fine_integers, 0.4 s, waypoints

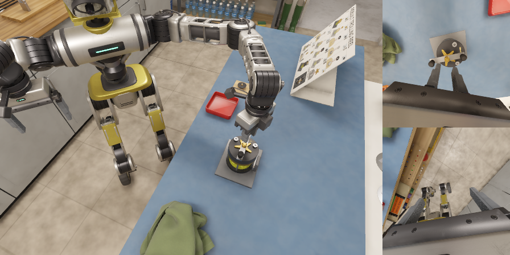R 344 -211 309, 0 0 -100, 0 -100 0, 110. L 536 329 209, 0 0 -100, -34 94 0, 27. Base. Camera 862 25 793, -57 21 -79, 36 93 -2
34372,-21121,30890,-31412,0,-1,11000,53623,32938,20871,5358,-30919,42,2736,0,0,0

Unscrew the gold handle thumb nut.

34374,-21113,30889,-31414,-2,-1,11000,53061,32834,15287,5367,-30902,35,2795,9,-6,-3
